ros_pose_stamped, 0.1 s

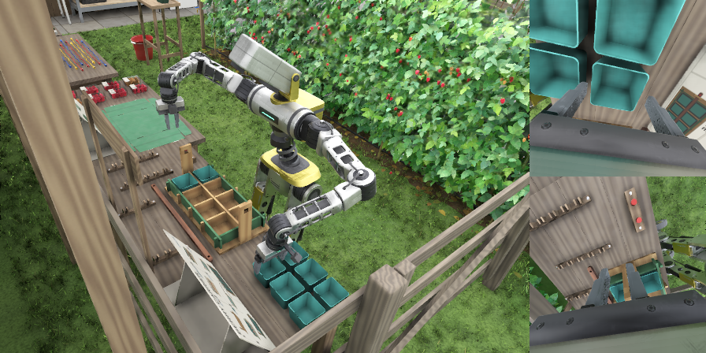R 360 -347 243, 0 0 -100, -98 20 0, 28. L 417 396 84, -1 -18 -98, 100 -6 0, 95. Base. Camera 993 1016 1105, -52 -60 -61, -78 63 4
right_pose: {position: {x: 0.3602, y: -0.3472, z: 0.2427}, orientation: {x: -0.630, y: 0.776, z: 0.001, w: 0.001}}
right_gripper: {position: 0.0277}
left_pose: {position: {x: 0.4166, y: 0.3961, z: 0.0837}, orientation: {x: 0.725, y: 0.683, z: -0.065, w: 0.062}}
left_gripper: {position: 0.0953}
base: {forward: 0.0000, left: 0.0000, turn_left: 0.000}

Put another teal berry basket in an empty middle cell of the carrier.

right_pose: {position: {x: 0.3604, y: -0.3472, z: 0.2425}, orientation: {x: -0.630, y: 0.776, z: 0.001, w: 0.001}}
left_pose: {position: {x: 0.4166, y: 0.3961, z: 0.0677}, orientation: {x: 0.725, y: 0.683, z: -0.064, w: 0.062}}
